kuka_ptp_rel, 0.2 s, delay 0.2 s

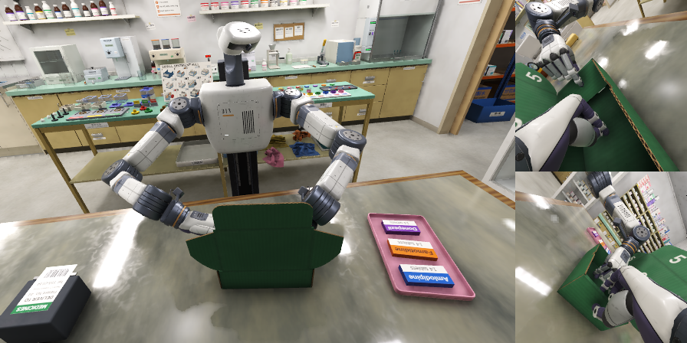R joints 59 38 -54 89 99 -57 -57, 606 -81 58, 27 29 -92, 4 95 31, 9, tips 16 33 123, 15 71 125, 6 43 70, -10 41 62, -22 40 56. L joints 77 23 -78 63 108 -69 -66, 630 51 14, 7 -2 -100, 13 99 -1, 0, tips 8 -51 120, 19 -39 121, 6 -43 74, -10 -40 66, -21 -39 59. Torso joints 573. Base. Camera 1041 -15 569, -84 7 -53, 12 99 -5

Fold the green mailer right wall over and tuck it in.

R: PTP_REL {A1 -0.05, A2 -0.15, A3 0.05, A4 -0.37, A5 0.22, A6 -0.13, A7 -0.24}
R: GRIP(0.4)
R: SET_thumb({thumb_x 0.3, thumb_y 2.3, thumb_z -1.2})
R: SET_index({index_x 0.5, index_y -3.2, index_z -1.1})
R: SET_ring({ring_x 0.1, ring_y 0.8, ring_z -1.3})
